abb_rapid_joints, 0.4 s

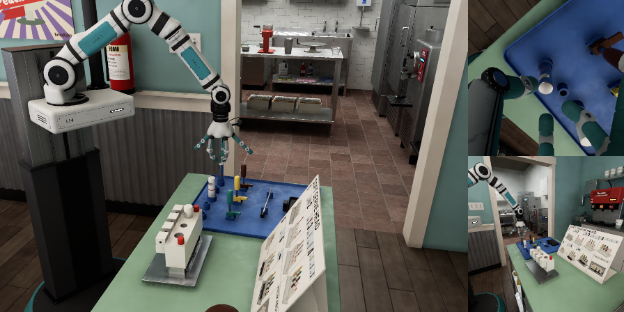R joints -48 46 97 0 37 105, 438 414 133, 0 0 -100, 54 -84 0, 38, tips 0 -27 146, 113 -37 129, 16 22 146, -15 22 146, -111 -36 131. Torso joints 818. Camera 1489 -606 756, -64 66 -39, 72 70 1
MoveAbsJ [-47.6,45.8,96.8,-0.1,37.1,105.2], vmax, fine, tool0;
g_MoveTo 37.7;
Set_thumb [0.0,-27.0,146.1];
Set_index [112.6,-36.7,129.4];
Set_middle [16.1,21.7,146.4];
Set_ring [-15.4,21.6,146.4];
Set_little [-110.9,-35.8,131.0];
Set_torso [818.3];

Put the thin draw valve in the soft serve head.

MoveAbsJ [-47.7,47.8,96.0,-0.1,36.0,104.8], vmax, fine, tool0;
g_MoveTo 30.7;
Set_thumb [0.0,-24.9,146.1];
Set_index [112.8,-36.8,129.5];
Set_middle [14.1,20.2,145.9];
Set_ring [-14.4,19.1,145.9];
Set_little [-112.9,-36.7,129.0];
